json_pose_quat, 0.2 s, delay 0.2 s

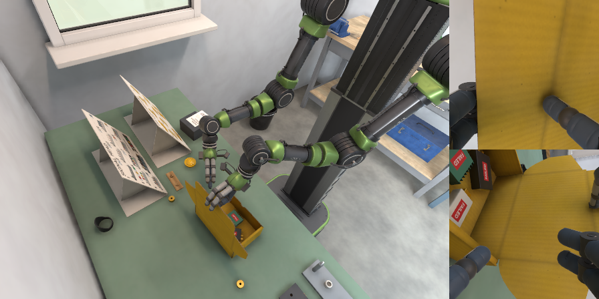R 606 -138 949, 54 79 -29, 18 23 96, 62, tips 0 -40 146, 12 39 146, -12 38 146. L 693 -4 1056, 86 3 -51, -51 -1 -86, 36, tips 0 26 145, 12 -27 146, -12 -27 146. Base. Camera 966 297 1829, -45 -47 -76, -78 62 8
{"right": {"position": [0.606, -0.138, 0.949], "rotation": [0.170, 0.246, 0.765, 0.571], "gripper": 0.062, "thumb": [0.000, -0.040, 0.146], "index": [0.012, 0.039, 0.146], "middle": [-0.012, 0.038, 0.146]}, "left": {"position": [0.693, -0.004, 1.056], "rotation": [0.358, -0.621, 0.606, -0.345], "gripper": 0.036, "thumb": [0.000, 0.026, 0.145], "index": [0.012, -0.027, 0.146], "middle": [-0.012, -0.027, 0.146]}, "base": [0.000, 0.000, 0.000]}

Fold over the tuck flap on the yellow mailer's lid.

{"right": {"position": [0.604, -0.162, 0.960], "rotation": [0.117, 0.520, 0.580, 0.616]}, "left": {"position": [0.685, -0.003, 1.045], "rotation": [0.511, -0.505, 0.492, -0.492], "gripper": 0.018, "thumb": [0.000, 0.019, 0.143], "index": [0.012, -0.022, 0.145], "middle": [-0.012, -0.021, 0.145]}}
